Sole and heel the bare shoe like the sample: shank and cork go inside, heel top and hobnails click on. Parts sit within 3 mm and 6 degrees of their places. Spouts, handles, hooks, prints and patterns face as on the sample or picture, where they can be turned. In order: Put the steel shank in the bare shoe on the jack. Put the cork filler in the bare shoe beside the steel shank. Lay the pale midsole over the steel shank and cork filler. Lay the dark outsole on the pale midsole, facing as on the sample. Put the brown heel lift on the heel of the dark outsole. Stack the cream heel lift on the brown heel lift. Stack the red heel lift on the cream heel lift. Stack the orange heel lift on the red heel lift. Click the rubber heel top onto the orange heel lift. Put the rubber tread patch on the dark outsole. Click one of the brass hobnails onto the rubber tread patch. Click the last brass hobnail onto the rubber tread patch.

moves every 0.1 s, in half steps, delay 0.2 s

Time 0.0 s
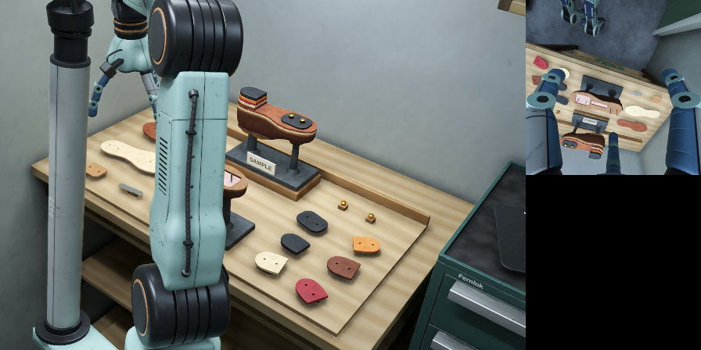C534 R450644511501600498433502575142t500418647i571541647m429541647e484574433

hold
B500501500
B501504501
B502509502
B502513502
B503517503
B504521504
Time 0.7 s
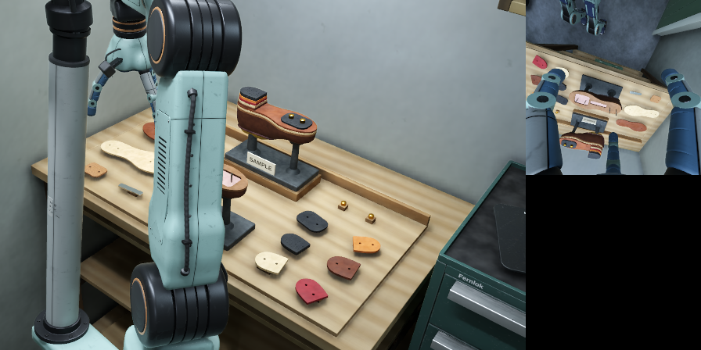C534 R449644512501600498433502574142t500418647i571541647m429541647e482574436

B505525505
B505528505
B505531505
B506533506
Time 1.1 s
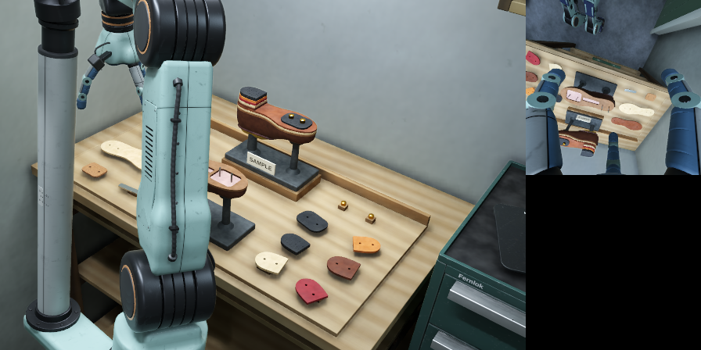C534 R441644520501600498432502574142t500418647i571541647m429541647e475574444

B506535507
B506536507
B507537507
B507538507
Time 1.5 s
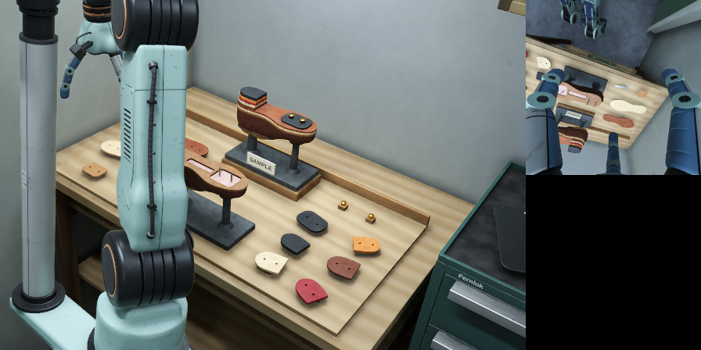C534 R430644531501600498431502572142t500418647i571541647m429541647e465574456

B507538507
B507537507
B506536507
B506535506
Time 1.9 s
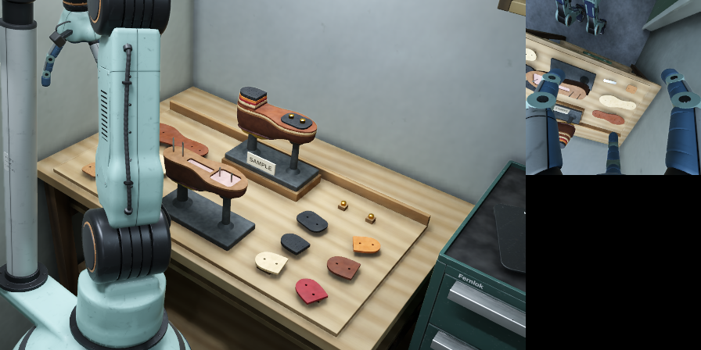C534 R417644543501600498429502571142t500418647i571541647m429541647e454574468

B506533506
B505530505
B505527505
B504524505
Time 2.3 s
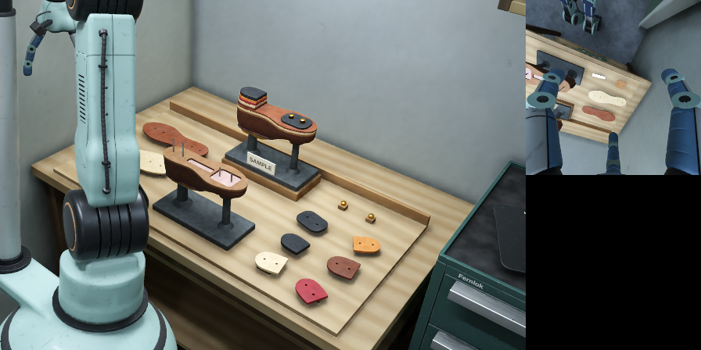C534 R405644553501600498428503569142t500418647i571541647m429541647e444574479

B504520504
B503516503
B502513502
B502509501
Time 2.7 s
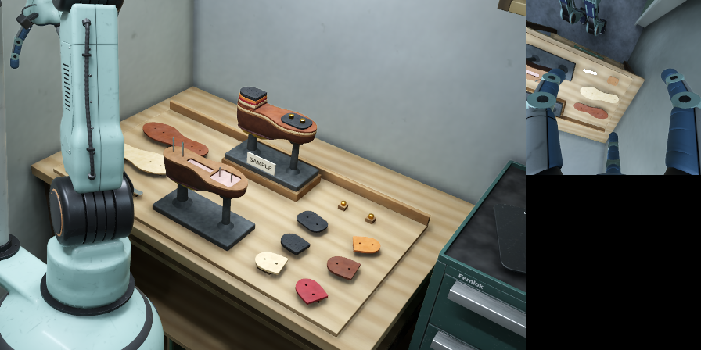C534 R397644560501600498427503568142t500418647i571541647m429541647e437574486

hold
hold
hold
hold
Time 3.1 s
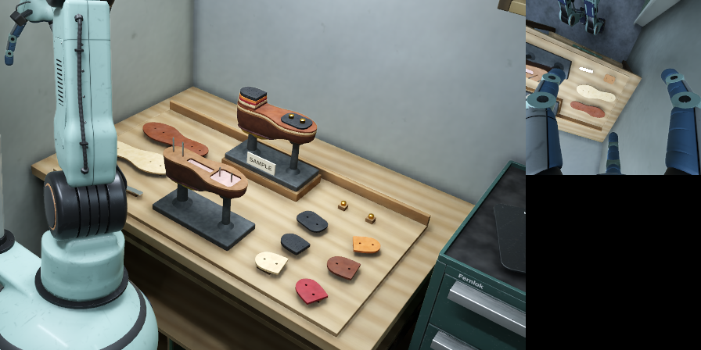C534 R394644562501600498427503568142t500418647i571541647m429541647e436574488

hold
hold
hold
R504488501t500502500i498499500m502499500
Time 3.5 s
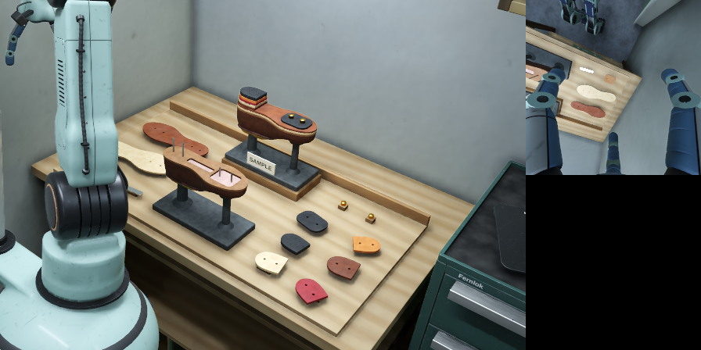C534 R395644562501600498427502568142t500418647i571541647m429541647e436574488

R509482501500502500500t500512500i490494500m510494500
R520504502500508500500i490494500m510494500
R535536502500514500500t500510499i491495499m509495499
R544566503500524500500t500507499i491495499m509495499
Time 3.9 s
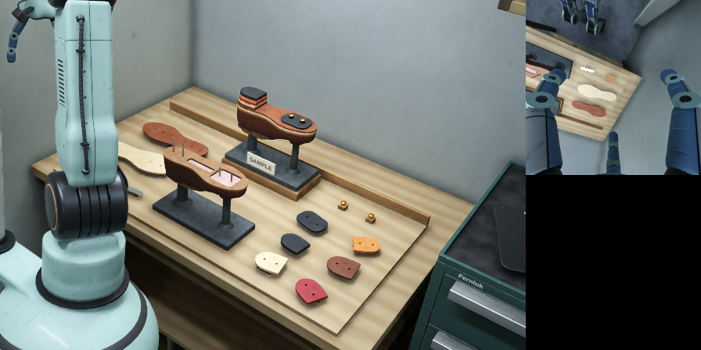C534 R396642562501600498427502569139t500422647i567539647m433539647e436574487

R550584505502534501500t500506500i490495500m510495500
R550594505503542499500t500506500i489494500m511494500
R548596504501546498500t500506500i489494500m511494500
R547594503500550500500t500507500i490494500m510494500
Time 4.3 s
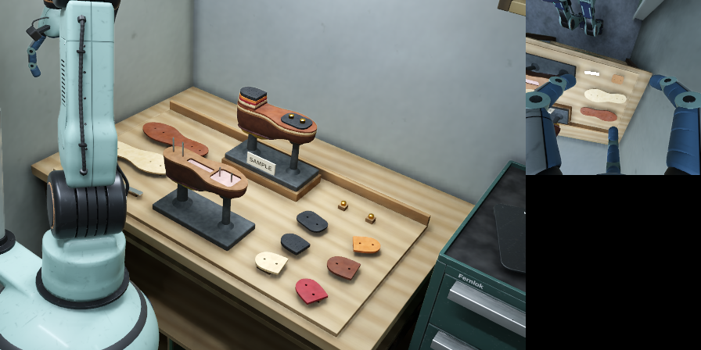C534 R406657563500600498444502583109t500435646i553531647m447531647e439574487

R547596503503552499500t500508500i490494500m510494500
R544596503503552499500t500508500i490494500m510494500
R542596502503554499500t500509500i490494500m510494500
R541596504503554499500t500509500i490494500m510494500
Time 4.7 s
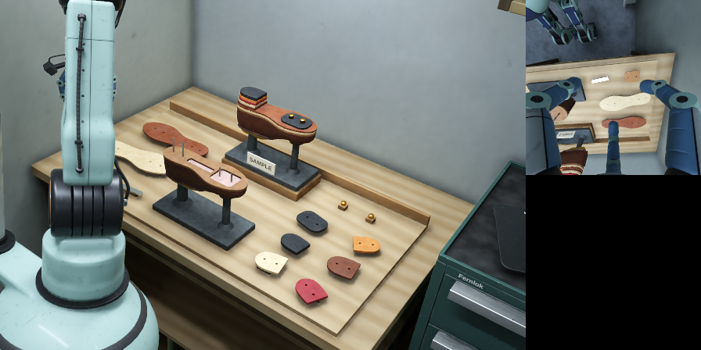C534 R416678564500600498479501598085t500444646i541524647m459524647e439576493

R541596504501552498500t500511500i490494500m510494500
R539596503501548498500t500512500i496497500m504497500
R537598503503544499500t500512500i496497500m504497500
R534598504503540499500t500512500i497498500m503498500
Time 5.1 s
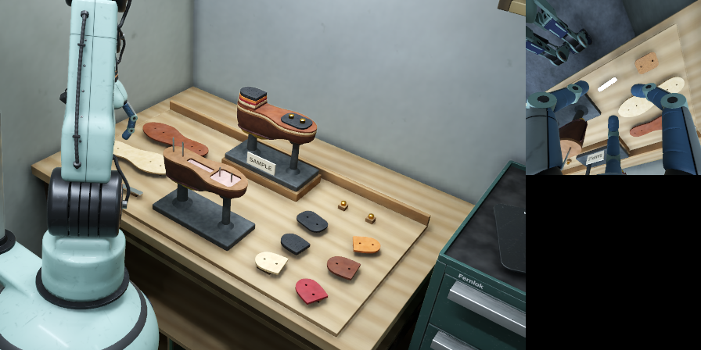C534 R425700565500600499519501598059t500456646i530517647m470517647e440581504

R530594502501532498500t500503499i493496498m507497498
R519576501500522500500t500513496i479488492m521488492
R510552500500512500500t500504499i495497498m505497498
R504526501503506499500t500514496i487493494m513492494
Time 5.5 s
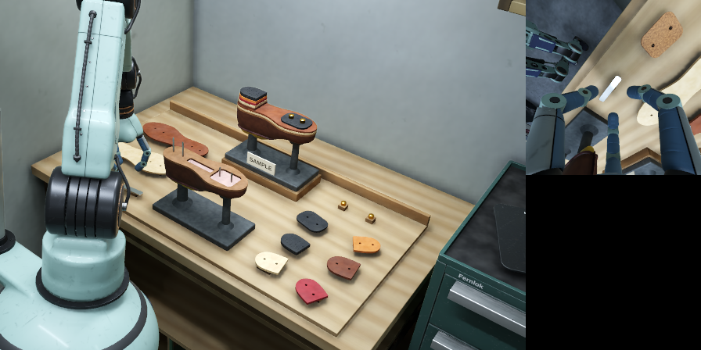C534 R432720566500600499545501589043t500467646i525514646m475514646e441589517

R501508498t500497502i511507504m489506504
R500500500500500500500i510506504
Rt500493503
hold
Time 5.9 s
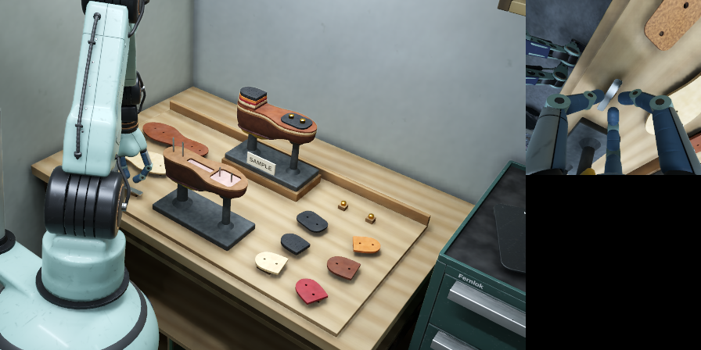C534 R433726566500600500549500587027t500475644i517510643m483510643e441591519

R501502498t500505501i496497501m504498501
R505520496t500511500i490494500m510495500
R511536495t500512500i490494500m510494500
R509528497t500503499i497498499m503498499
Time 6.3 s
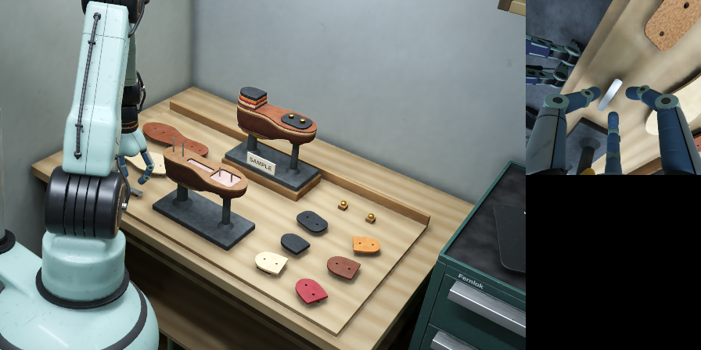C534 R433726566500600500549500587041t500471647i525514647m475514646e441591519

Rt500505498i494497497m506497497
Ri494497497m505497497
Rt500505499m505497498
Ri497497499
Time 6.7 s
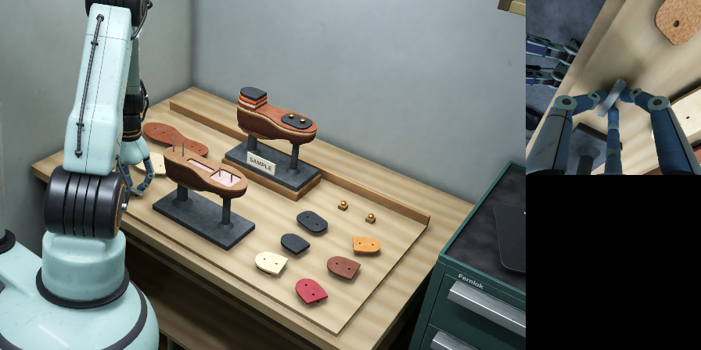C534 R435731565500600500549500587020t500481646i515509645m485509645e442593522

hold
hold
R500498500
R500482500
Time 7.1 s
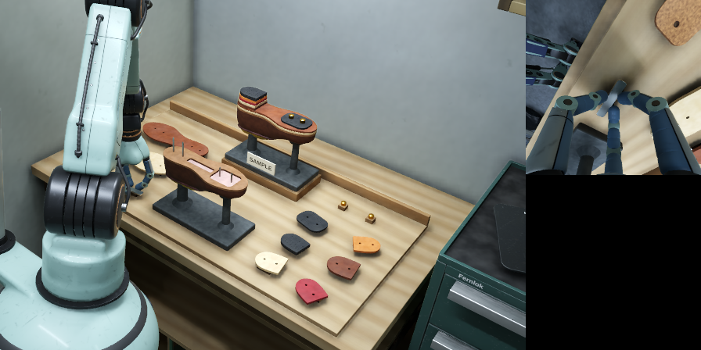C534 R435731565500600500549500587016t500482646i513508645m487508644e442593522

R500460500
R499426497t500503499i498498500m501498500
R501396496500502500500
R506380487500504500500
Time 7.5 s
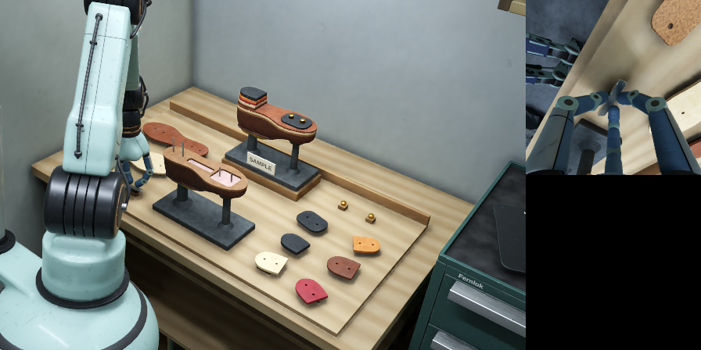C534 R435725565500600500549500587014t500483646i512507645m488508644e442588516

R515376479500504500500t500503499i498498499m502498499
R528378466498506499500
R542384456498506499500
R562400446498506499500
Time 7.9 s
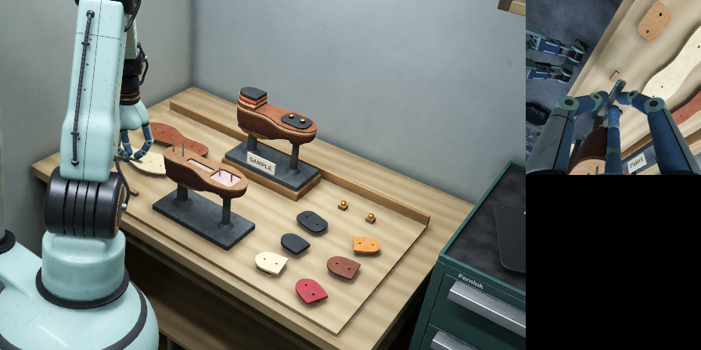C534 R437698562500600501551499586013t500484646i511507645m488508645e444577494

R581422439498508499500
R598454436497508501500
R611484438497506501500
R614520455498506499500
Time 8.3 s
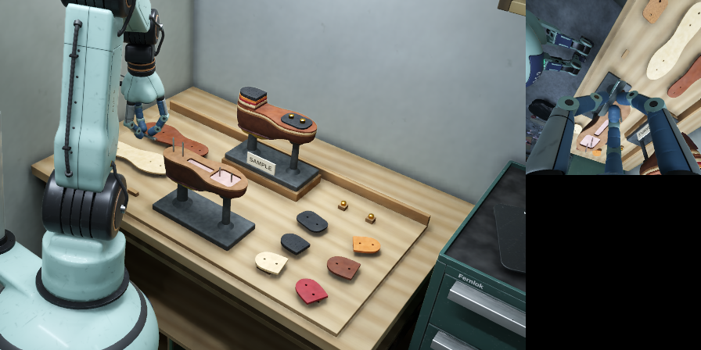C534 R451679550500600501555499583012t500484646i511508645m489508645e445572473

R608546477498506499500
R579556508
R549552527499502497500
R521532522
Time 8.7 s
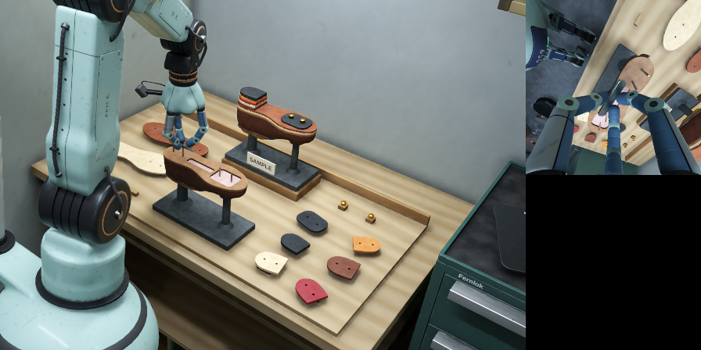C534 R474683542499600501559500581012t500484646i511508645m489508645e447573478

R507512507
hold
hold
R504508498500502500500
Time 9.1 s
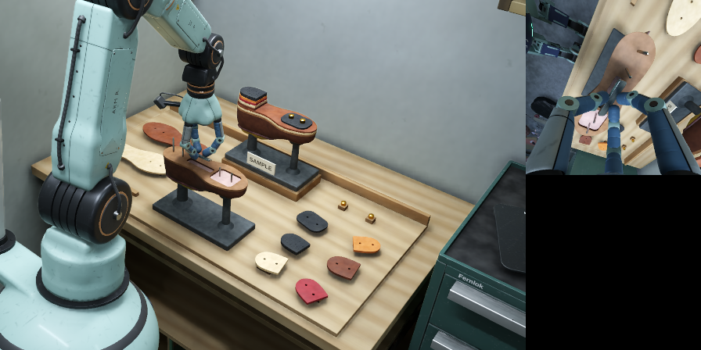C534 R478689546500600500559500581012t500484646i511508645m489508645e449574483

R508518496
R508522496500502500500
R504518498500502500500
R501512498
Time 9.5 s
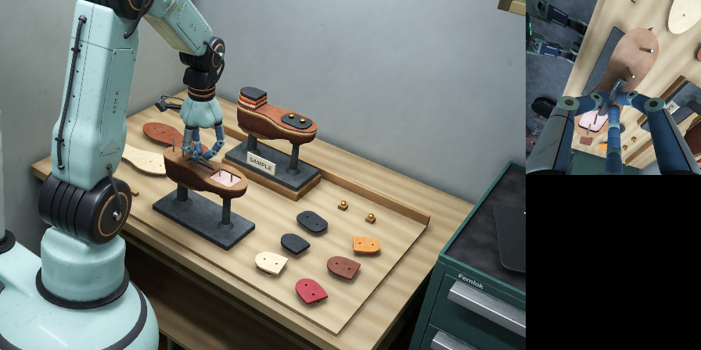C534 R480692545500600500560500580012t500484646i511508645m489508645e450575485

hold
hold
hold
Rm501498500
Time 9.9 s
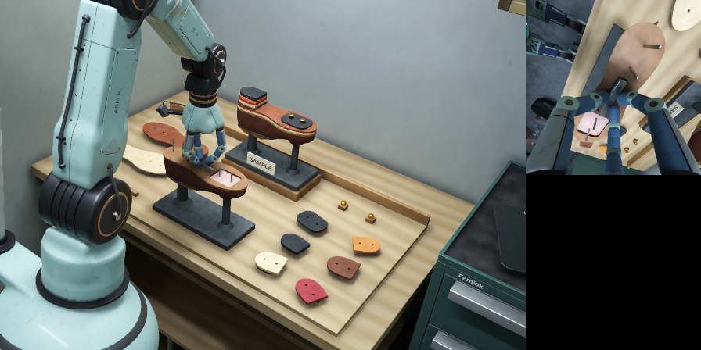C534 R480694545500600500561500579012t500484646i511508645m489508645e451575486

Rt500499500i503500500m497500501
Rt500495501i507503501m494502502
Rt500494501i508504502m492503502
Rm494503501
hold
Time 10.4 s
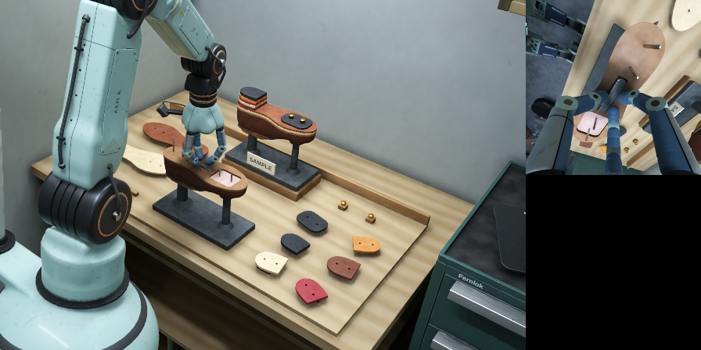C534 R480694545500600500561500579022t500480646i516510646m484509646e451575485

hold
Ri501500500
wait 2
R496470509t500489500i510506500m490506500
R486444520t500477500i520512500m480512500
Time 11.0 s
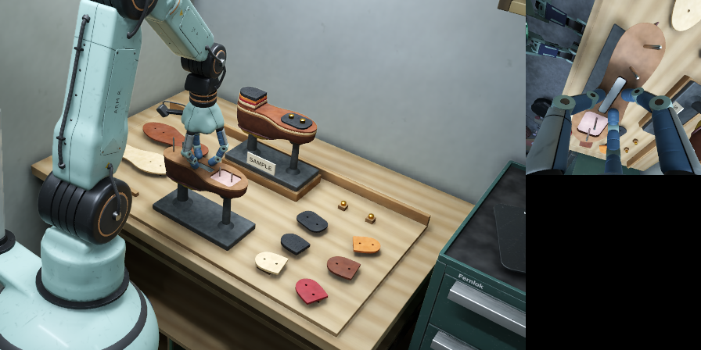C534 R480694545500600500561500579028t500478647i519511647m481511647e451575485

R460444543t500478500i519511500m481511500
R435462567
R417490579
R407514582
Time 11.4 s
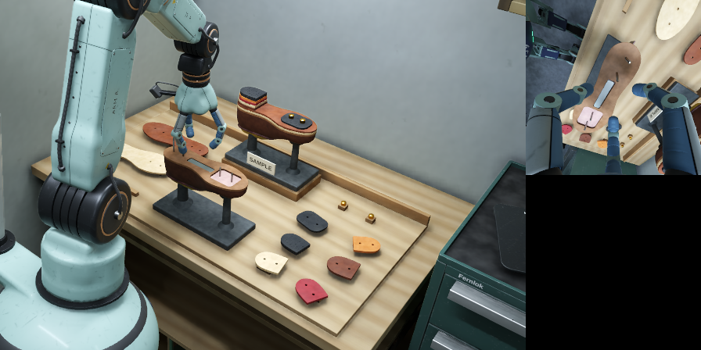C534 R472683554500600500561500580071t500455647i538522647m462522647e448574484

R404532575
R405542571
R406550566502498501500
R405556563
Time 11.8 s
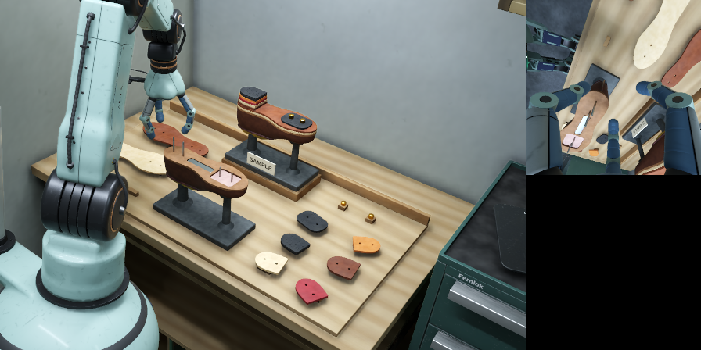C534 R451688570500600500561500579075t500454647i539523647m461523647e447579498

R407562557
R408566553
R408572548
R408578541
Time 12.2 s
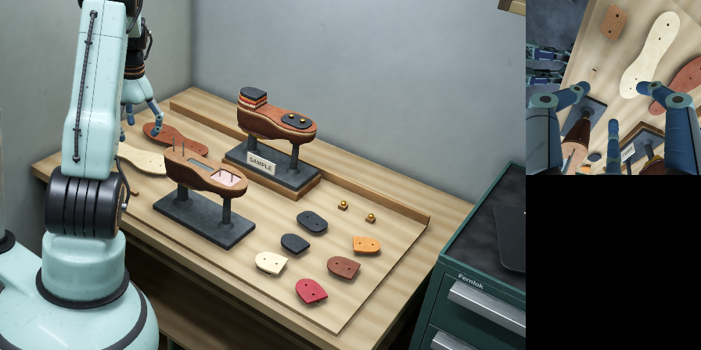C534 R431701583500600499560500580075t500454647i539523647m460523647e440587514

R411586526502498501500
R421588509
R446574487
R469554474
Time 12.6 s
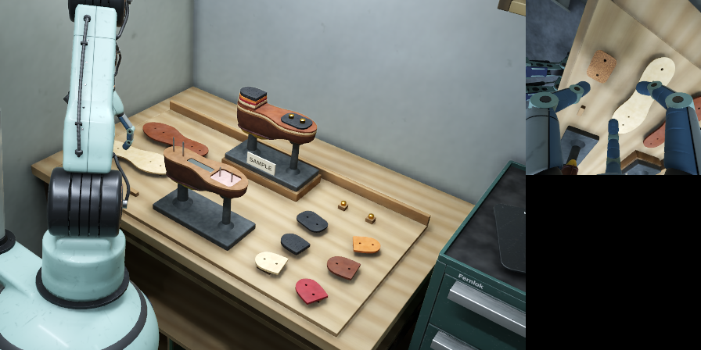C534 R412719589501600499559500580075t500454647i539523647m460523647e430598527

R489528480
R498510492
hold
hold
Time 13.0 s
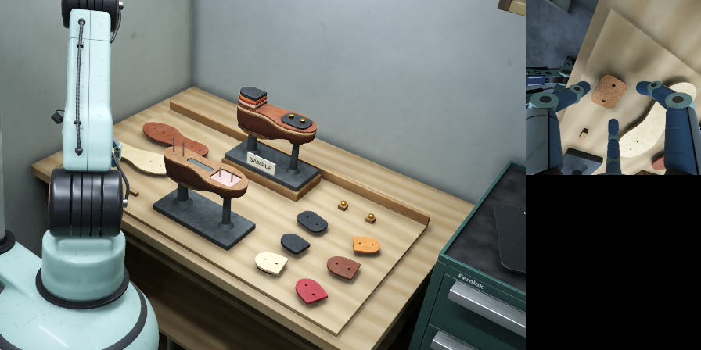C534 R408726585500600500559500580075t500454647i539523647m460523647e428600529

R501512498t500506500i495497500m505497500
R501522498t500512500i489494500m510494500
R500518500t500512500i489494500m510494500
R500506500t500513500i489493500m511494500
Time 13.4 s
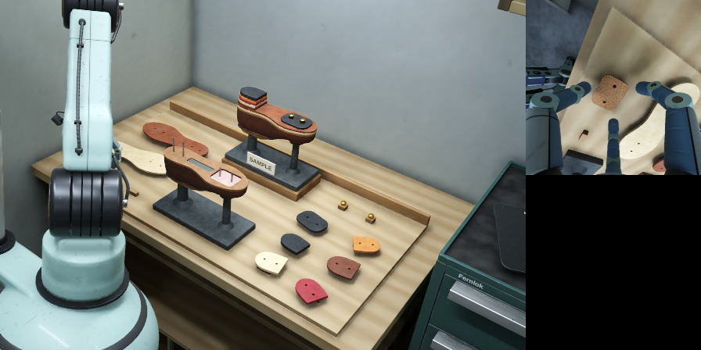C534 R408728585500600500559500580066t500459647i536521647m464521647e428601530

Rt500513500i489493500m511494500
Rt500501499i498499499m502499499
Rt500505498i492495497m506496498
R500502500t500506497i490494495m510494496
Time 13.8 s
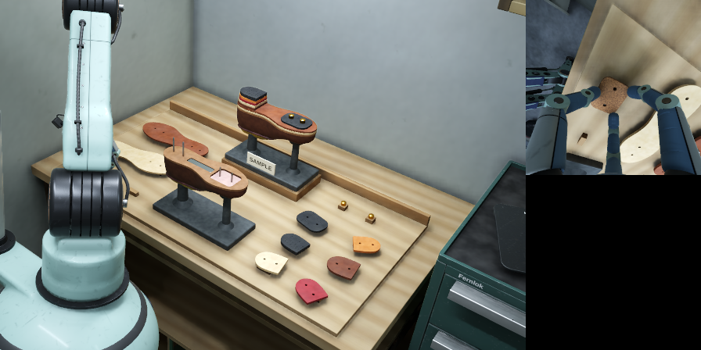C534 R408729585500600500559500580043t500472647i526515648m473516647e428602530

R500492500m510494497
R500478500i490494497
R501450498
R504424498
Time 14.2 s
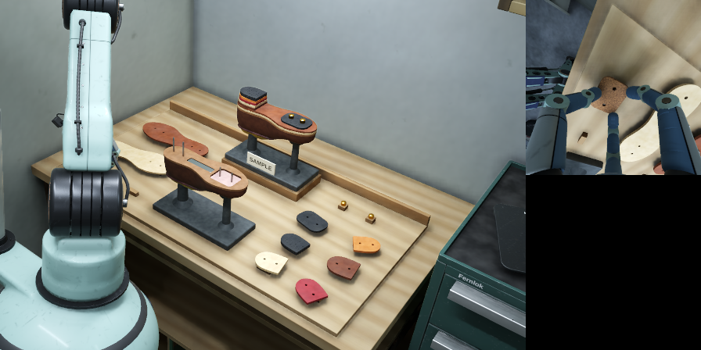C534 R408727585500600500559500580043t500471646i526515647m473515647e428600529

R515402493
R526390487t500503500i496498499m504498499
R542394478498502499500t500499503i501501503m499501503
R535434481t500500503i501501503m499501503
